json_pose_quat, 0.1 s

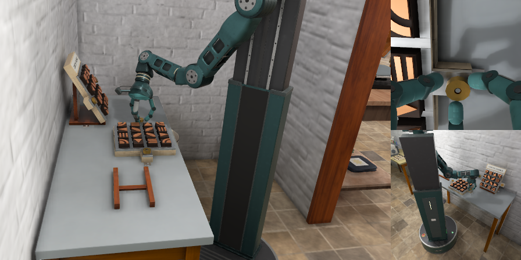R 81 -429 47, 0 0 -100, -96 -26 0, 35, tips 0 -25 153, 22 13 153, -22 13 153. Base. Camera 1214 411 637, -81 -41 -41, -49 87 9
{"arm": {"position": [0.081, -0.429, 0.047], "rotation": [0.000, -0.795, 0.607, 0.001], "gripper": 0.035, "thumb": [0.000, -0.025, 0.153], "index": [0.022, 0.013, 0.153], "middle": [-0.022, 0.013, 0.153]}, "base": [0.000, 0.000, 0.000]}

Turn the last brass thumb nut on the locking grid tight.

{"arm": {"position": [0.081, -0.430, 0.046], "rotation": [0.000, -0.794, 0.608, 0.001], "gripper": 0.026, "thumb": [0.000, -0.020, 0.153], "index": [0.017, 0.010, 0.153], "middle": [-0.018, 0.010, 0.153]}}
